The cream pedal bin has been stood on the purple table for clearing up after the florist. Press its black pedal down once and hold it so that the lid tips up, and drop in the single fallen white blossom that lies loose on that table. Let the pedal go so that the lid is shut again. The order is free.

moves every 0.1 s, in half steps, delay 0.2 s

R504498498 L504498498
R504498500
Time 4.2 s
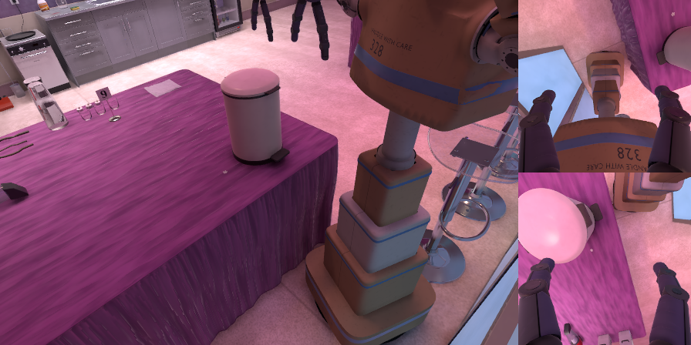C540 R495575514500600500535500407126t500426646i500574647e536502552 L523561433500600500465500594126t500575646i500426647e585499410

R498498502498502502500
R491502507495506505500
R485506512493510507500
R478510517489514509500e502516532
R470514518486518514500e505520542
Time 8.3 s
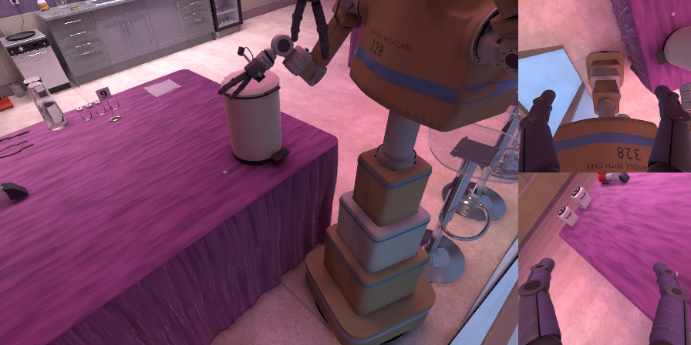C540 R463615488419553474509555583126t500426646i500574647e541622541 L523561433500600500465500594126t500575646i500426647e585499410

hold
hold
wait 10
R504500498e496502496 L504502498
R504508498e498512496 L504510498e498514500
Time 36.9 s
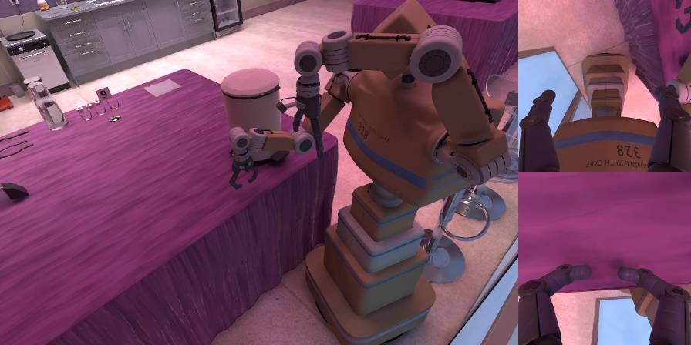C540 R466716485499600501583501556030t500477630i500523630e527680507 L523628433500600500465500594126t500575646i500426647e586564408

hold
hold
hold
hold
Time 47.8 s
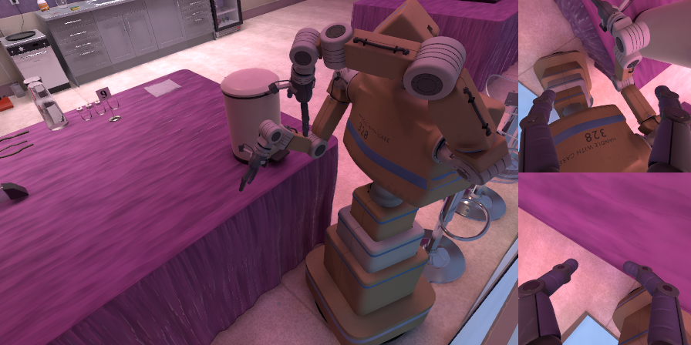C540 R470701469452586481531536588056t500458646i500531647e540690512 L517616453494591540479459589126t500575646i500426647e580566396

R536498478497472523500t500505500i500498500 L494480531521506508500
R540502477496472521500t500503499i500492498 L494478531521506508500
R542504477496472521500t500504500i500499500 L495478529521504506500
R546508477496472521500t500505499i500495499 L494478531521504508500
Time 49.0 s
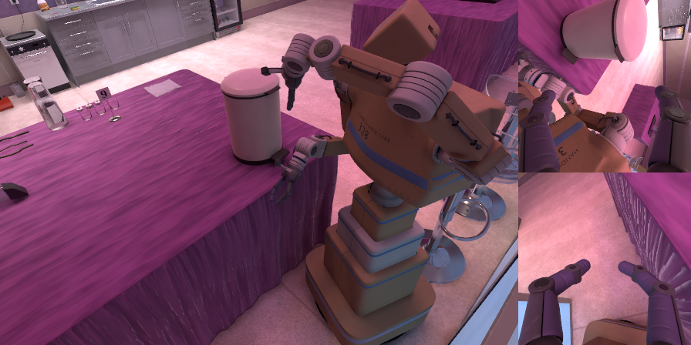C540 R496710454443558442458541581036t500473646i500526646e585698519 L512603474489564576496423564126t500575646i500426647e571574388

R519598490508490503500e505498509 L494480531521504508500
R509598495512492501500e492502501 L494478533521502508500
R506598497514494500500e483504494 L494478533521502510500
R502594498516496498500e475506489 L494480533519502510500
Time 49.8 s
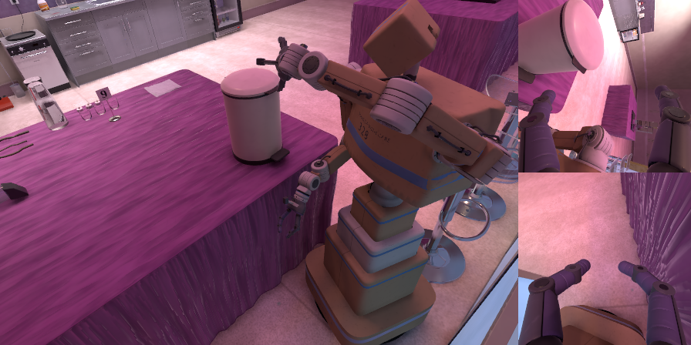C540 R502756450451567444444525579036t500473646i500526646e585698521 L507593490486535593511408537126t500575646i500426647e564582389

R473590509529496491500e423498463 L496480533519502510500
R465578512531496490500e416492457 L495482529519502508500
R459564515533498490500e410484454 L497484525517500506500
R464540516527498491500e423480461 L498486518513500507500
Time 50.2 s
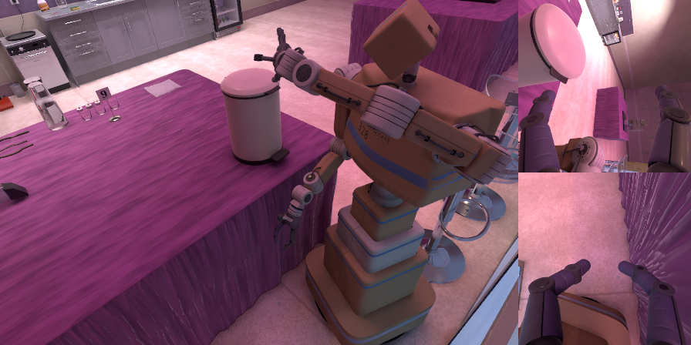C540 R497777452457579457442512581036t500473646i500526646e572698515 L505589497486520597518404523126t500575646i500426647e561586392

R470524516521498493500e438480467 L499488512509500505500
R487510508512500497500 L503494506
hold
hold
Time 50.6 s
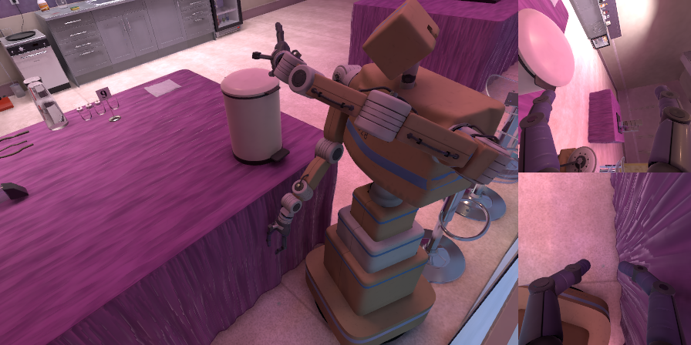C540 R490786455461587471441501581036t500473646i500526646e556695507 L504587501486512598521403515126t500575646i500426647e559590395

hold
R502496500
hold
L506496497
L508494497
hold
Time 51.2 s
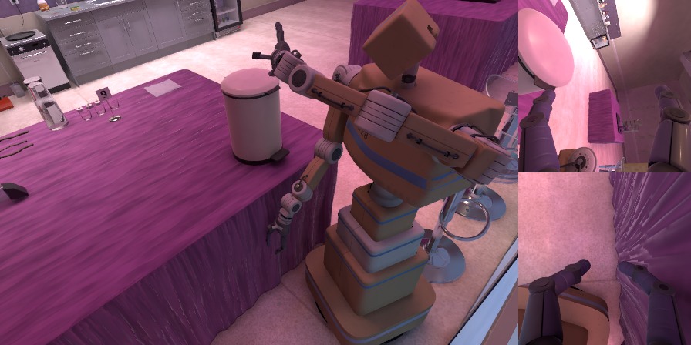C540 R489786455462588472442500581036t500473646i500526646e555694506 L504587501486512598521403515126t500575646i500426647e559590395

hold
hold
R502498500 L504500500
R502504500e496506498 L504506500e496514498
R502512500e496514498 L504514498e496522498
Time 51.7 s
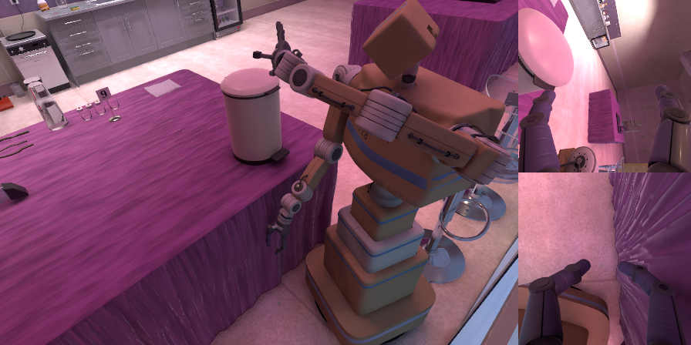C540 R489786455462588472442500581036t500473646i500526646e555694506 L505586501486512598522403515126t500575646i500426647e559590395

R502520502e498524500 L502520498e496530498
R502526500e498530500 L502524498e496536498
R502534500e498538498 L504534500e494542499
R502538500e496540496 L504540500e494544497
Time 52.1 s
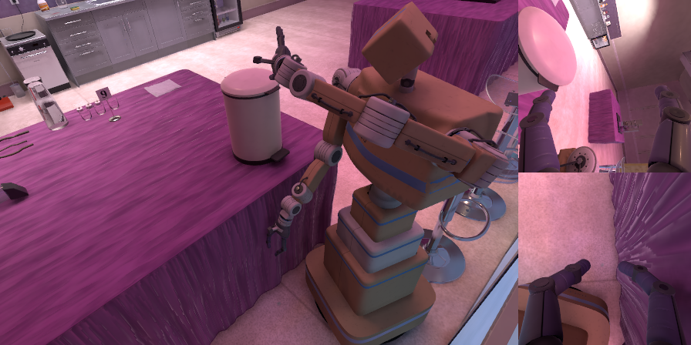C540 R489790455462588472442500581036t500473646i500526646e555697506 L504590501486512598521403515126t500575646i500426647e558593394

R502544500e489536493 L504544500e493548495
R502546500e487534491 L504546498e493548493
R504542500e494538497 L504542498e493544495
R502536500502500500500e498542500 L504536498e496542498
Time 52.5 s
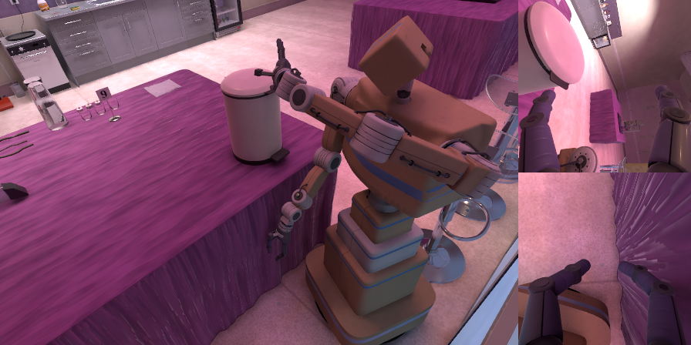C540 R489800455462588472442500581036t500473646i500526646e554706506 L504600501486512598521403515126t500575646i500426647e557603393

R502534502e500544502 L504534500e496544498
R502536502e500544500 L502538500e494546499
R500538500e498540498 L502540498e494544497
R502540500e496542498 L504542498e493546495
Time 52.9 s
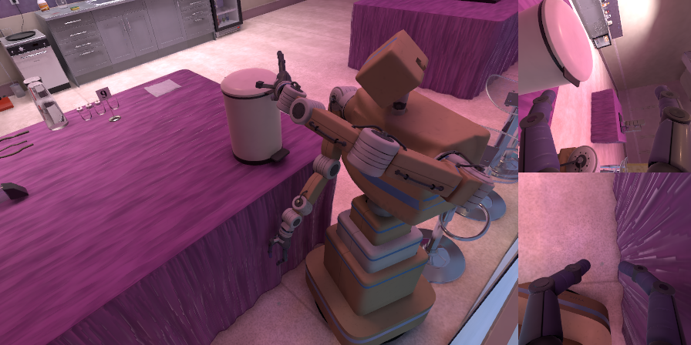C540 R490809455462589473442500581036t500473646i500526646e554715506 L504608501486512598521403515126t500575646i500426647e556612392

R502536500e498542500 L504536498502500500500e494544497
R502534500e500542502 L504534500e494542499
R502538500e498542500 L504538500e494544499
R502538502e498542500 L502538500e494544499
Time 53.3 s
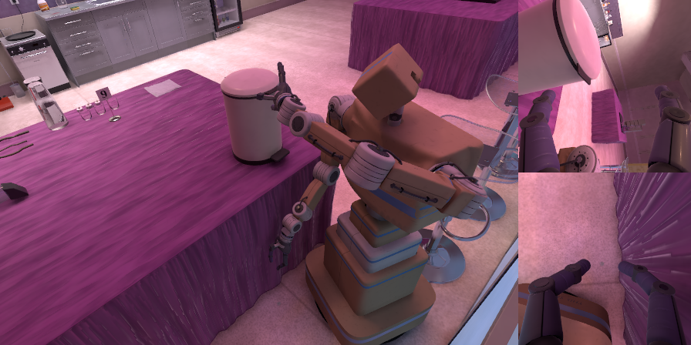C540 R490819456462589473442500581036t500473646i500526646e554725506 L504619501486511598521403514126t500575646i500426647e555621391

R500534500e500542500 L502534500e494542499
R502538500e498542498 L504538500e492546497
R502538500e498542498 L504538498e491544495
R502536500e500542500 L502538498e494544497
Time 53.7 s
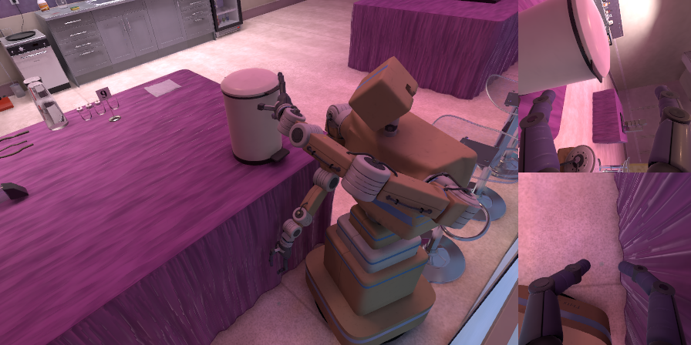C540 R490828456462589473442500581036t500473646i500526646e555735506 L504628501486511598521403514126t500575646i500426647e554630391

R502536500e498542500 L504538500e492544497
R502536500e498542500 L504536500e492542497
R500536500e498542500 L502538498e492542497
R502536502e498544500 L504538500e492544497
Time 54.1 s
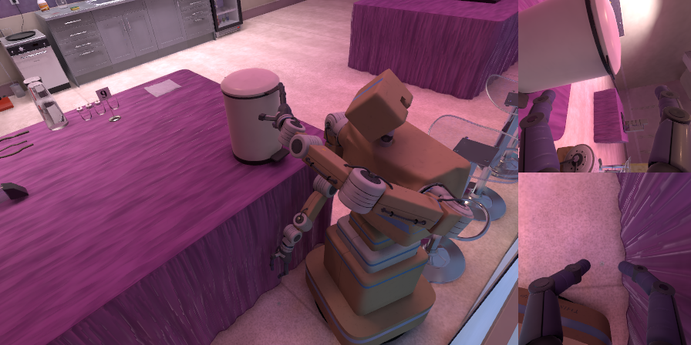C540 R490837456462589473442500581036t500473646i500526646e555744507 L504637501486511598521403514126t500575646i500426647e553640389

R500536500500500500500e498542500 L504536500e492544497
R502538500e498544500 L504538500e492544497
R500534500e500544500 L502536498e492544497
R500536502e498542500 L502536498e491544495
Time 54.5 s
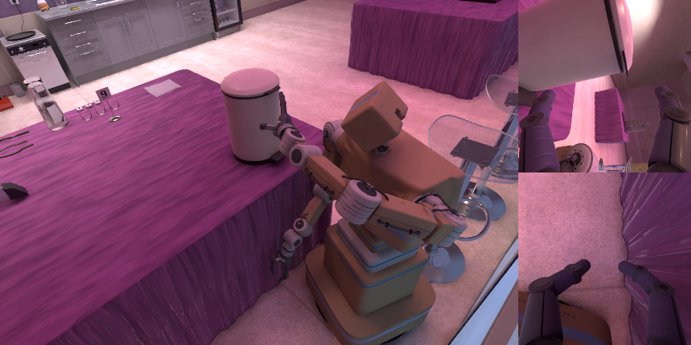C540 R490845456462589473442500581036t500473646i500526646e555754507 L504645501486511598521403514126t500575646i500426647e551649388

R502540500e496542498 L504540500e489546495
R500536500e498542500 L504536500e491544495
R500536500e498544500 L504538500e492544497
R500536500e498544500 L504536500e489544495
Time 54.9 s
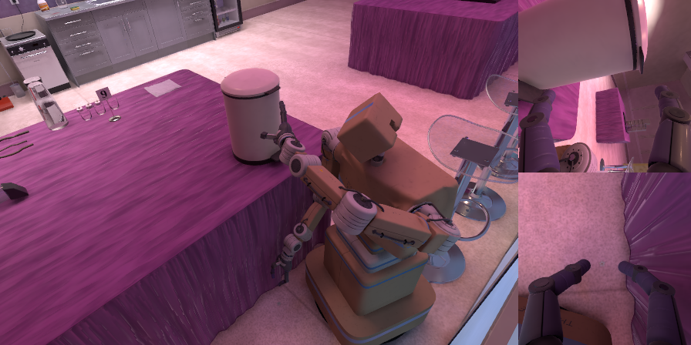C540 R490855456462589473442500581036t500473646i500526646e555763508 L504655501486511598521403514126t500575646i500426647e549658387

R500536500e498542500 L504536500e489546495
R500532500e500542502 L504532500e492542497
R498526498e504544504 L504526500e492540499
R500518498e504536504 L504518500e494532499
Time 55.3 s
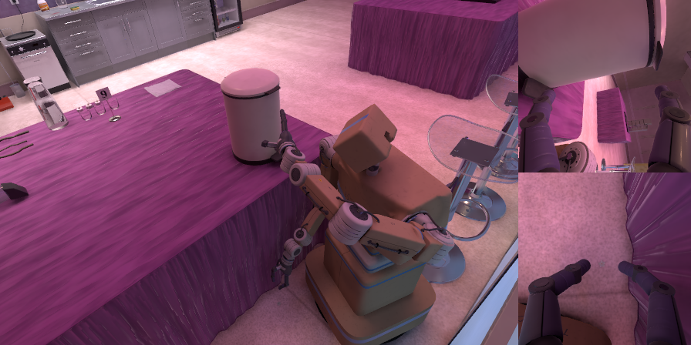C540 R490864456462589473442500581036t500473646i500526646e556773508 L504664501486511598521403514126t500575646i500426647e548667386

R500508500e500520502 L504510500e496520500
R500502500498500502500 Le496512498
L504500500
R500498500500500500500
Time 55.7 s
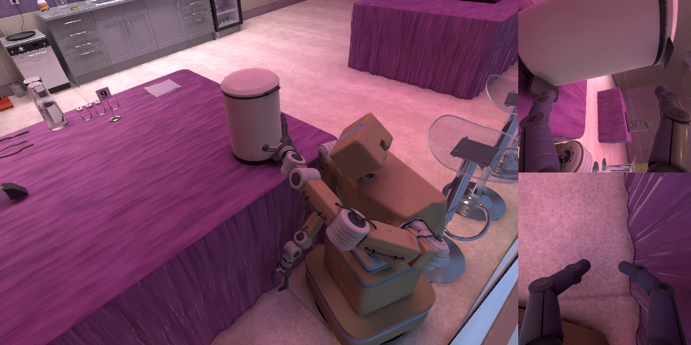C540 R489867455462589473442500581036t500473646i500526646e557781509 L505667501486511598521403514126t500575646i500426647e547673386

hold
hold
hold
R504508500e498508496 L502508498e494516499
R506526501e498524498 L500524498e488536497
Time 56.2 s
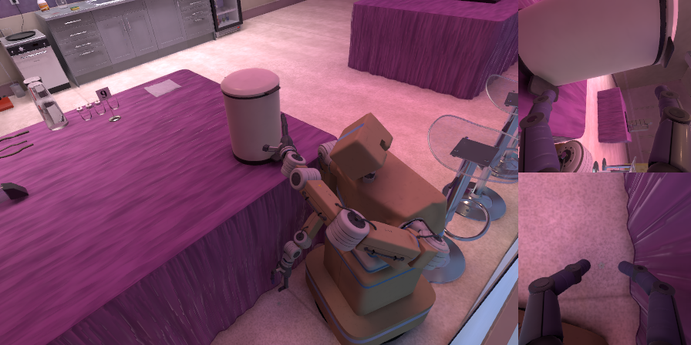C540 R489867455462588473442500581036t500473646i500526646e557781509 L505667501486511598521403514126t500575646i500426647e546674386

R506540503502500498500e498538498 L498540498e484554498
R502546502e496542496 L500546498e483558496
R502548500e494544497 L504548500e483558494
R498540498e496542500 L506538499e486552498
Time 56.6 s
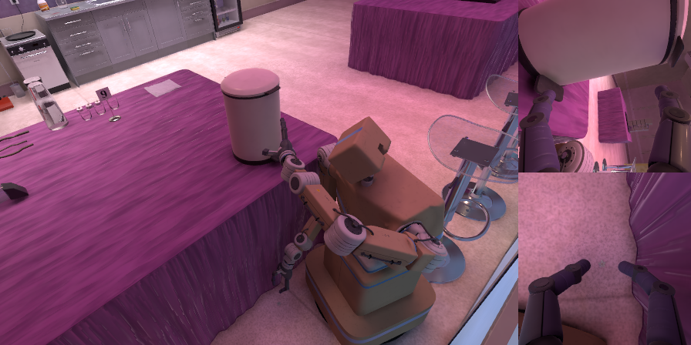C540 R490873456463589473441500581036t500473646i500526646e557785509 L504673501486511598521403514126t500575646i500426647e544680385

R496526498498500502500e500544504 L508526501e490544501
R494508499e505530505 L508510501e494526503
L506500501498500502500e498508502
Le498502502
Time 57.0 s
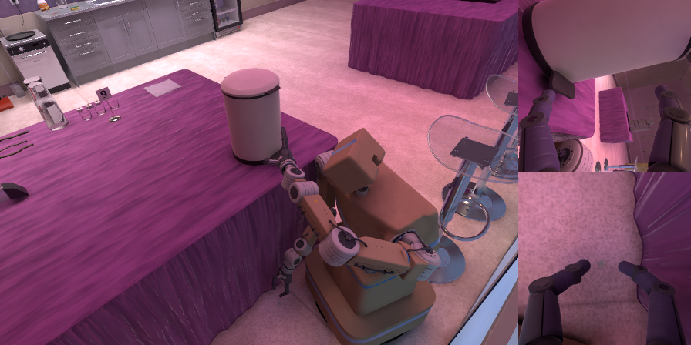C540 R490882456463589473441500581036t500473646i500526646e556795509 L504682501486511598521403514126t500575646i500426647e541691385

R502498500 L502498500500500500500
hold
L502500498
R504508502e498508500 L500508498e494516499
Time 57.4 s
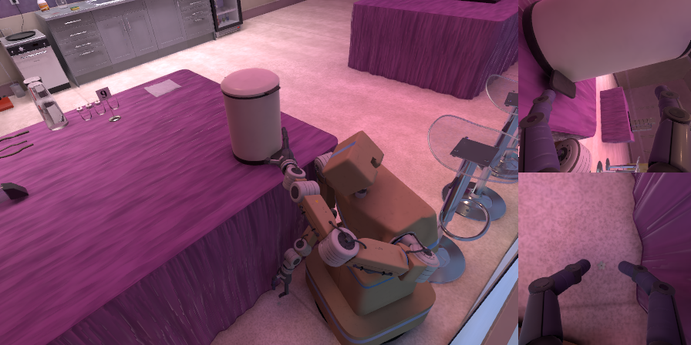C540 R489882455462588473441500581036t500473646i500526646e557796509 L505682501486512598522404515126t500575646i500426647e541692385

R506524501e498524500 L498524498e490534499
R504538502e498538500 L498538498502500498500e486548498
R500536502e500544500 L502536498e486550498
R496522500e500534500 L506524499500500502500e490536499
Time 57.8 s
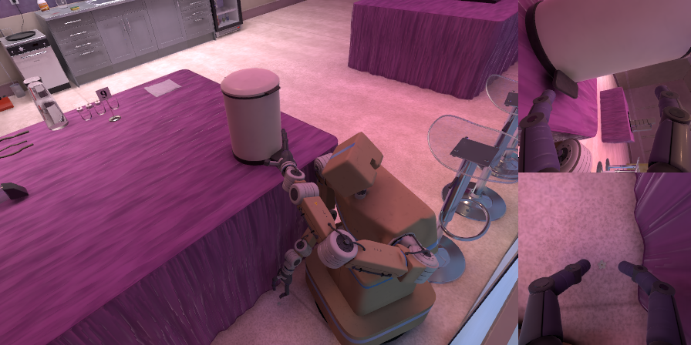C540 R490885455462588473441500581036t500473646i500526646e557799509 L504685501486512598522403515126t500575646i500426647e540695385

R496508498e496516498 L508508501498500502500e496518502
R496496496500500502500
L504498500
hold
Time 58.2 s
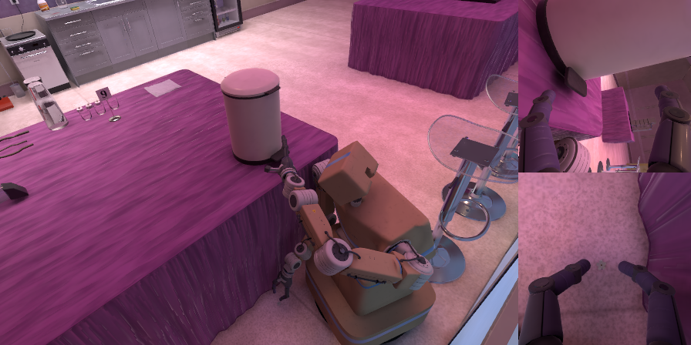C540 R489891455462588473441500581036t500473646i500526646e557806510 L505691501486511598522403514126t500575646i500426647e538703385

hold
R504520500500492498500
R506540499502486498500
R504546500502484498500
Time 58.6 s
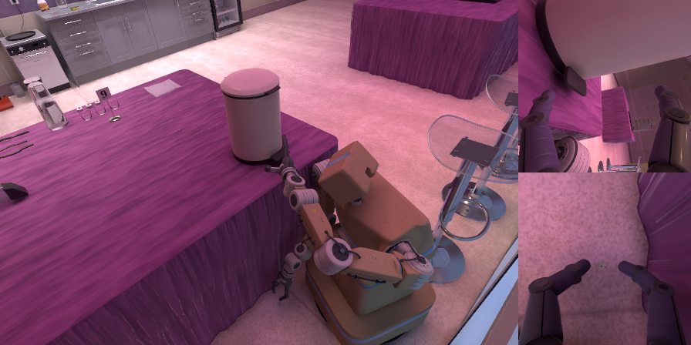C540 R489892455462588472441500580036t500473646i500526646e557805510 L505691501486512598522403515126t500575646i500426647e538703385

R504546498500486498500
R504540500500492500500
R502532500
R500518500
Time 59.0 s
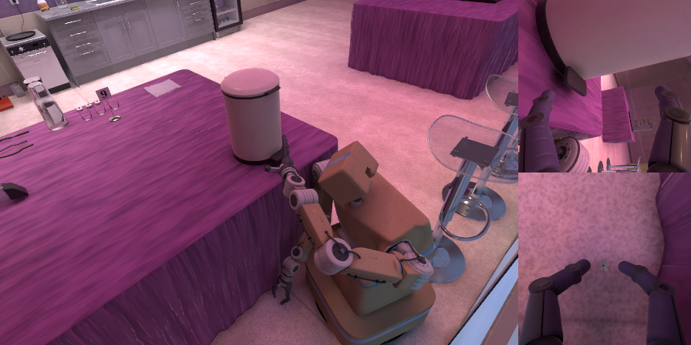C540 R490902455466589469433500574036t500473646i500526646e549805507 L505691501486512598522403515126t500575646i500426647e538703385

hold
hold
R502496502
hold
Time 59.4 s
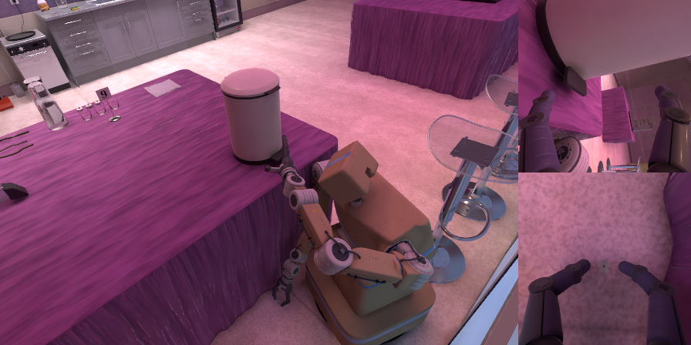C540 R490906454466589469432500574036t500473646i500526646e544804504 L505691501486512598522403515126t500575646i500426647e538703385

hold
R500500502
R500504502
R500506500
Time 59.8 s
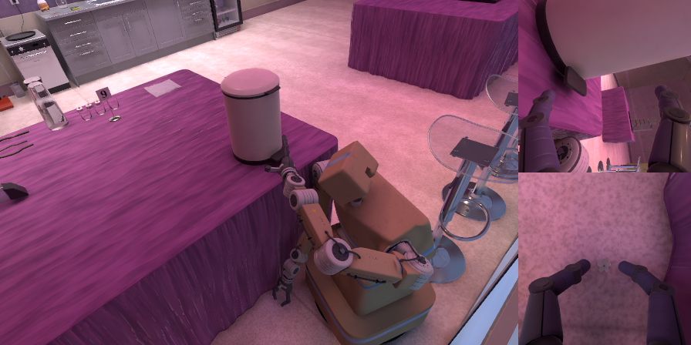C540 R490906455466589469432500574036t500473646i500526646e545804504 L505691501486512598522403515126t500575646i500426647e538703385

R500504500
R500504500
R502504500
R500502500
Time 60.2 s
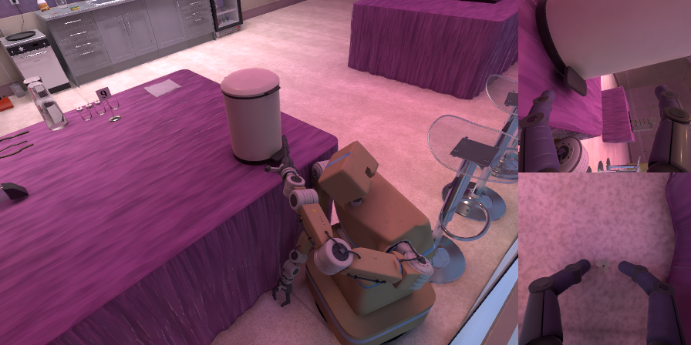C540 R490908455466589469432500574036t500473646i500526646e542803502 L505691501486512598522403515126t500575646i500426647e538703385

R500502500
R502502500
R502502500
hold
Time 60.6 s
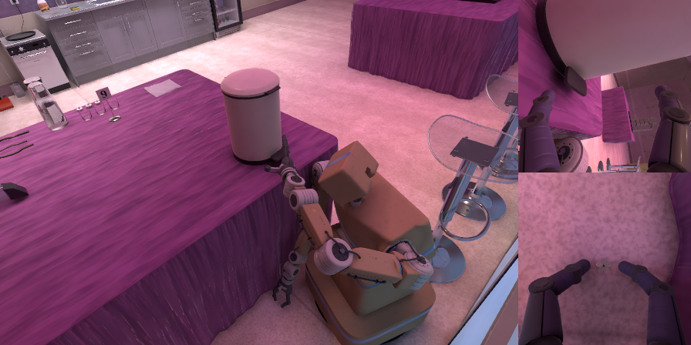C540 R490910455466589469432500574036t500473646i500526646e539802500 L505691501486512598522403515126t500575646i500426647e538703385

R500498502
R500498502
R500494502
hold
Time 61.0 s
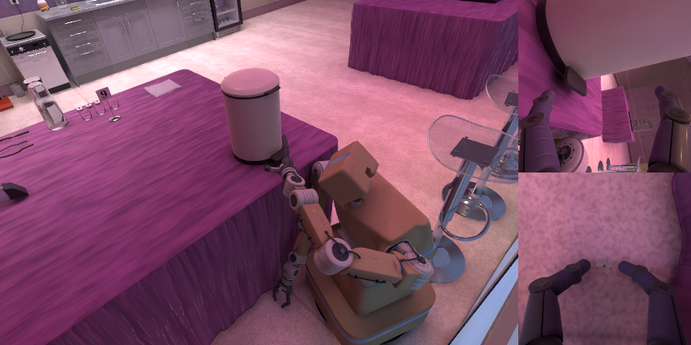C540 R490911455466589469432500574036t500473646i500526646e536801498 L505691501486512598522403515126t500575646i500426647e538703385

hold
hold
R502496500
hold
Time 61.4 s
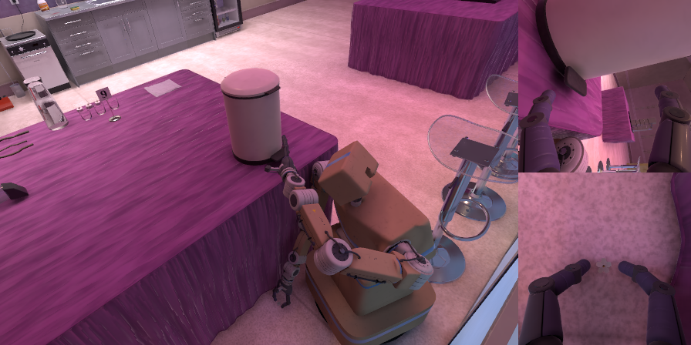C540 R490911455466589469432500574036t500473646i500526646e537801498 L505691501486512598522403515126t500575646i500426647e538703385

Rt500502500i500499500
Rt500504500i500496500
R500494502
Rt500504500i500496500
Rt500504500i500496500
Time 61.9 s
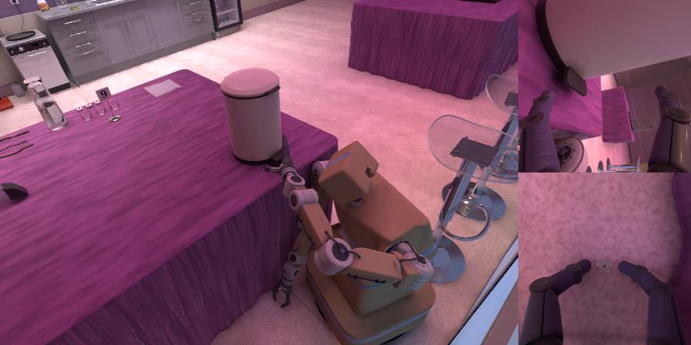C540 R490911455467589469432500574034t500475646i500525646e536801498 L505691501486512598522403515126t500575646i500426647e538703385

Rt500504500i500496500
Rt500504500i500496500
Rt500504500i500496500
Rt500504500i500496500
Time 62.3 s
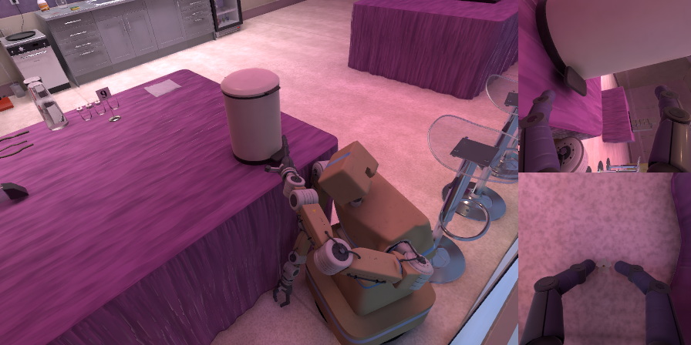C540 R490911455466589469432500574025t500480646i500521646e537801498 L505691501486512598522403515126t500575646i500426647e538703385

Rt500504500i500496500
Rt500504500i500496500
Rt500504500i500496500
Rt500502500i500499500
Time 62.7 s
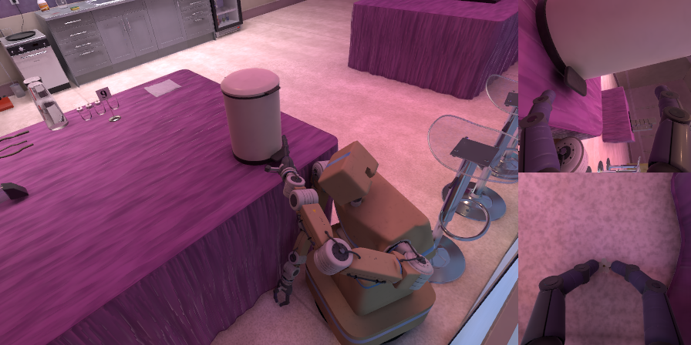C540 R490911455466589469432500574014t500485646i500515646e537801498 L505691501486512598522403515126t500575646i500426647e538703385

Rt500502499i500496498
Rt500503498i500494497
hold
Rt500504499i500494498
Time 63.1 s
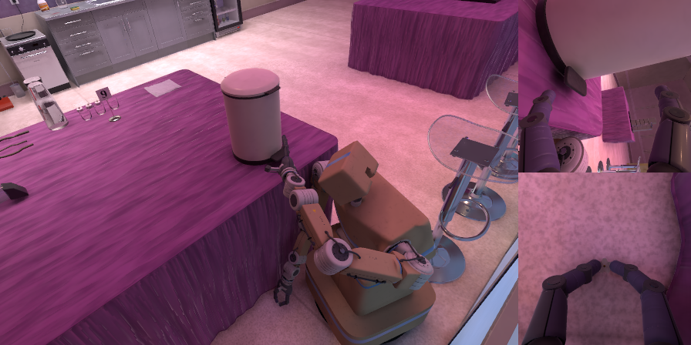C540 R490910455466589469432500574010t500487646i500514646e537801498 L505691501486512598522403515126t500575646i500426647e538703385

Ri500494499
Ri500495499
hold
hold
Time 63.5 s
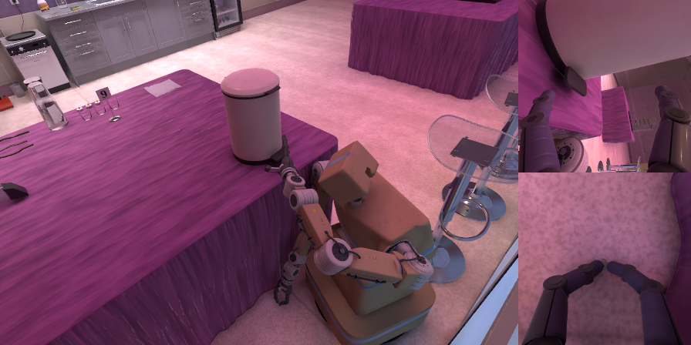C540 R490910455466589469432500574004t500490644i500510645e537801498 L505691501486512598522403515126t500575646i500426647e538703385

hold
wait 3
R504496504502500498500
R509496505
R513496509504500496500
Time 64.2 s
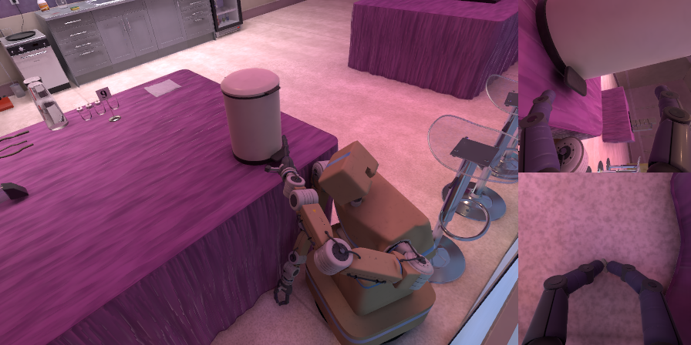C540 R490910455466589469432500574003t500491645i500510645e537801499 L505691501486512598522403515126t500575646i500426647e538703385

R513496511505500495500t500503499i500495499
R513496511504500496500
R515496510504500496500t500501500i500499500
R513496509504500496500
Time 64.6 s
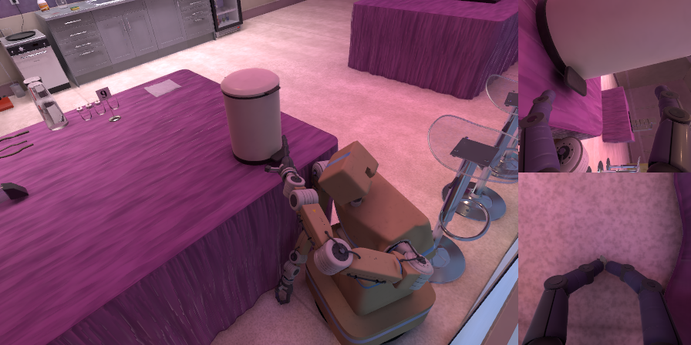C540 R492910456469591471432500574000t500491645i500508645e540802501 L505691501486512598522403515126t500575646i500426647e538703385

R511496507504500498500t500498502i500503502
Rt500502501i500499502
R500496500t500503501
Rt500504500i500496500
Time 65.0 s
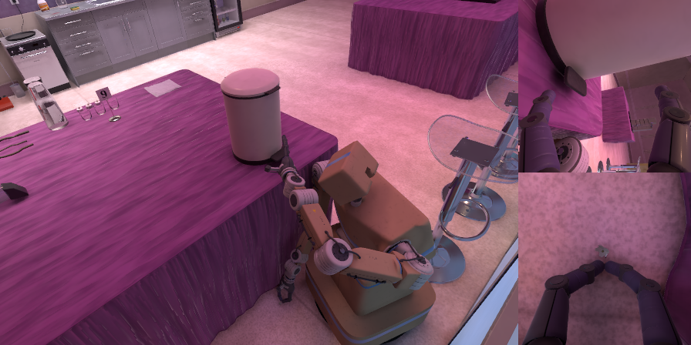C540 R495910458472592473432501574000t500492645i500508645e544803503 L505691501486512598522403515126t500575646i500426647e538703385

Rt500502499i500497499
Rt500504498i500494497
hold
Rt500505498i500492497
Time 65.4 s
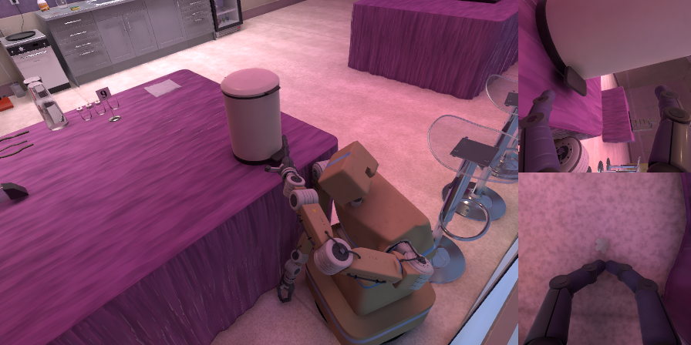C540 R495910458472592474432500574000t500494646i500508647e544803503 L505691501486512598522403515126t500575646i500426647e538703385

Rt500506498i500491497
hold
hold
R500496500
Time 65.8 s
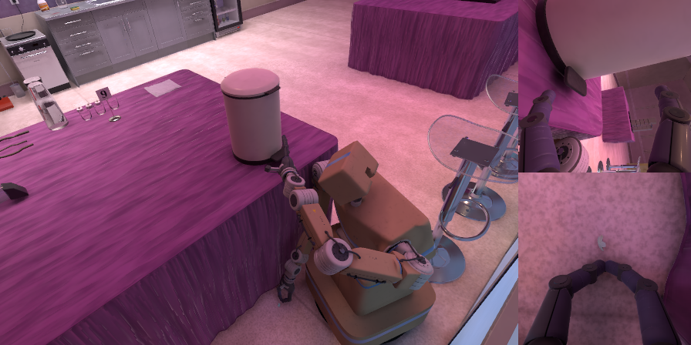C540 R495910458472592474432500574000t500494646i500507646e544803503 L505691501486512598522403515126t500575646i500426647e538703385

Rt500505498i500492497
Rt500504499i500494498
hold
Rt500504498
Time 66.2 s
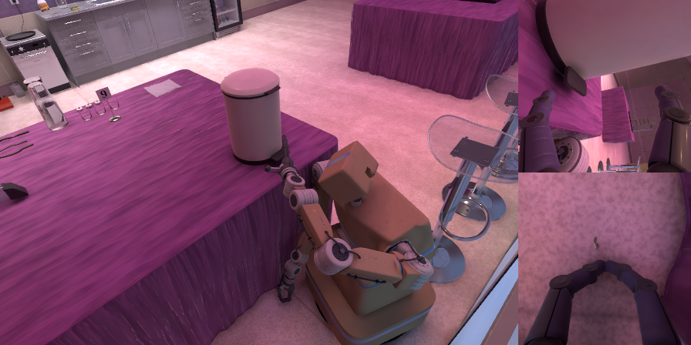C540 R495910458472592474432500574000t500494646i500506647e543803503 L505691501486512598522403515126t500575646i500426647e538703385

hold
hold
hold
hold
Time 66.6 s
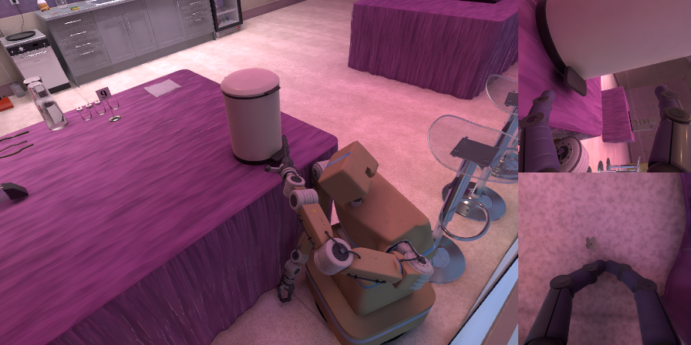C540 R495910458472592474432500574000t500494646i500507647e543803503 L505691501486512598522403515126t500575646i500426647e538703385

Rt500505498i500493497
Ri500492497
Rt500506497i500491496
Rt500505498i500492497
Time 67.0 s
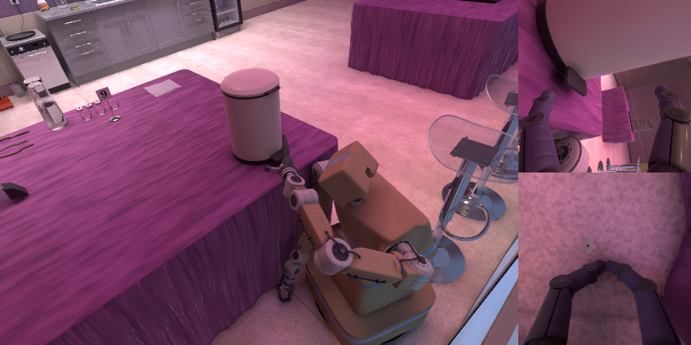C540 R495910458472592474432500574000t500494646i500507647e543803503 L505691501486512598522403515126t500575646i500426647e538703385

Ri500494497
hold
Rt500504498
hold
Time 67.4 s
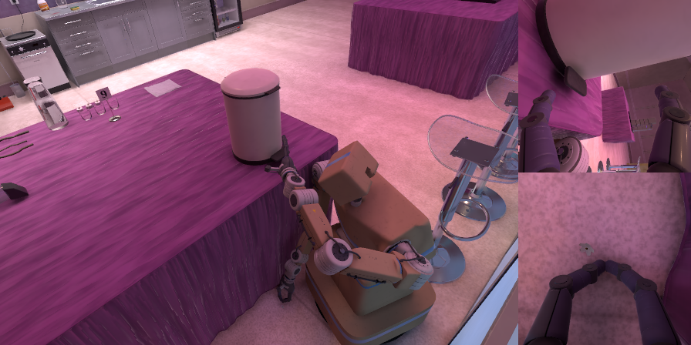C540 R495910458472592474432500574000t500494646i500507647e543803503 L505691501486512598522403515126t500575646i500426647e538703385

hold
hold
hold
hold
